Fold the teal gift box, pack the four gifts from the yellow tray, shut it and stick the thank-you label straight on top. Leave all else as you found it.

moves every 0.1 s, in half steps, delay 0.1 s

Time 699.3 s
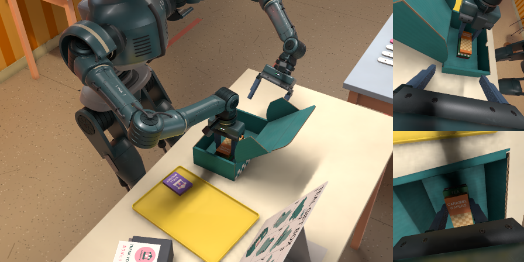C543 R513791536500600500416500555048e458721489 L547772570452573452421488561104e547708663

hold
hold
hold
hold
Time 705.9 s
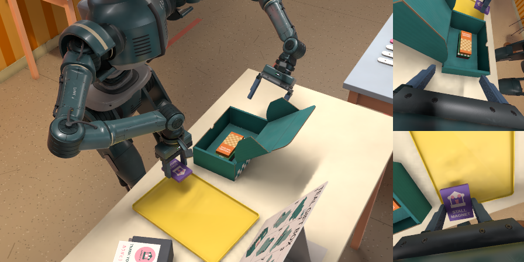C543 R474781507500600500427501431058e411709470 L547772570452573452421488561104e547708663

R533458526500540502500
R533464528500540502500
R536472531500538500500
R540484533500538500500
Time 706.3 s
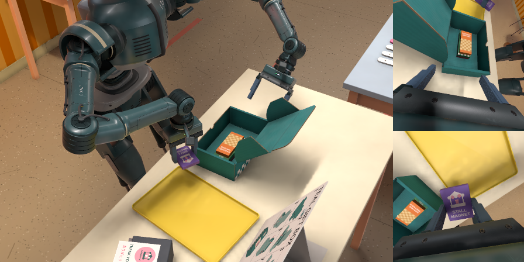C543 R481773513499600500411500455058e420706470 L547772570452573452421488561104e547708663

R546492536500538500500
R547498538500538500500
R545500538500538498500
R545502538500540498500
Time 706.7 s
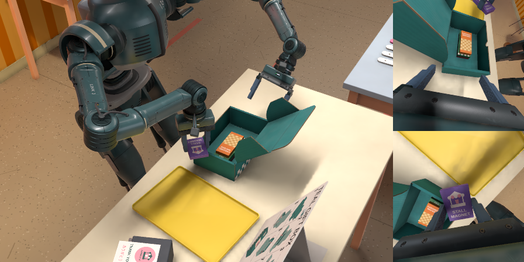C543 R490771521499600500402499481058e432707473 L547772570452573452421488561104e547708663

R547502538500540500500
R548502536500538500500
R548502536500538500500
R548502536500538498500
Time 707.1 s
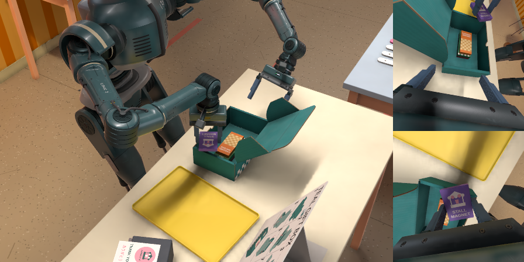C543 R500772528499600500400499509058e444709478 L547772570452573452421488561104e547708663

R547502538500538498500
R548502536500538498500e547500530
R546504536502538500500
R546516536502538500500
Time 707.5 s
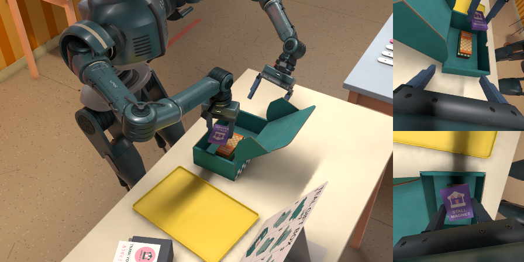C543 R510772536500600500407500536058e455711484 L547772570452573452421488561104e547708663

R542532534500534500500
R525556521500522498500
R511568507
R500562500
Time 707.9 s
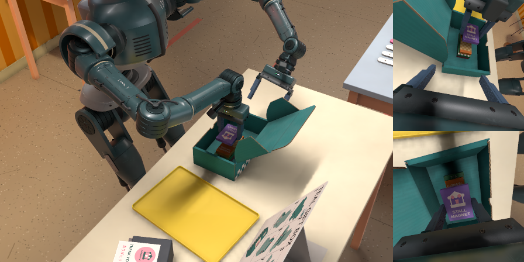C543 R517781542500600500416500554058e463715491 L547772570452573452421488561104e547708663

R500540500
R500520500
R500506500500500500516
hold
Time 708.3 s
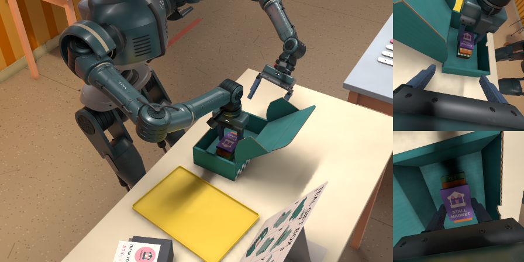C543 R517788541500600500416500554058e463719492 L547772570452573452421488561104e547708663

hold
R500500500
hold
hold
R500494500
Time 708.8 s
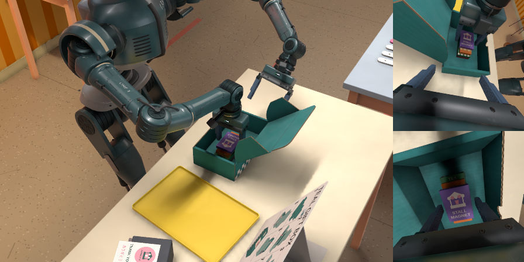C543 R517788541500600500416500554074e463719493 L547772570452573452421488561104e547708663

R500470500
R500440500
R502418498498500500500
R507412495496500498500
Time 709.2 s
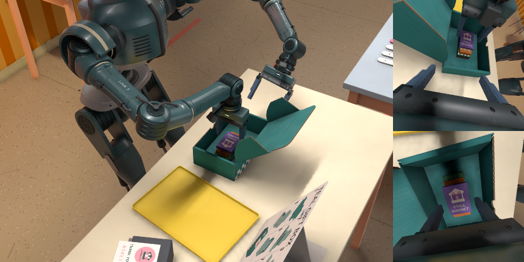C543 R517780541500600500416500554074e463717492 L547772570452573452421488561104e547708663

R513420490493500491500
R518438488492500487500
R513464492
hold
